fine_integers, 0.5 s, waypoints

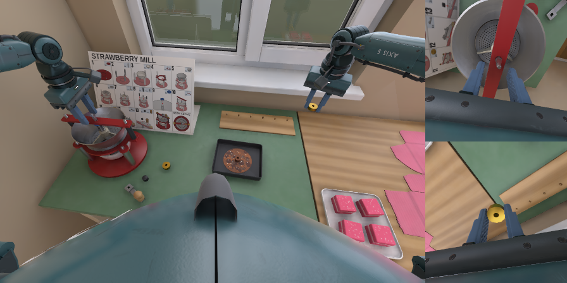R 579 -330 202, -1 -1 -100, 48 88 -1, 27. L 518 397 209, 0 1 -100, -99 11 1, 39. Base. Head 1 53. Camera 104 1 622, 61 1 -79, 1 -100 0
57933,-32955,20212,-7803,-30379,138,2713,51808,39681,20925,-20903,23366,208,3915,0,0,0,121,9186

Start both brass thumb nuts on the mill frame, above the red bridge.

58002,-32968,20297,-7805,-30383,133,2081,49839,32816,26013,-18916,25047,244,4515,7,0,3,123,9173
